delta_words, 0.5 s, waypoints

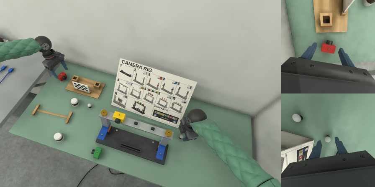R 304 924 354, 0 100 1, 21 1 -98, 44. L -432 919 741, 23 96 -13, -51 0 -86, 72. Base. Camera 978, 6 83 55, 100 -8 0

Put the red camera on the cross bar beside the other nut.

R right 0 L left 5 down 37 near 1 ccw 1 tipleft 1 B500500500
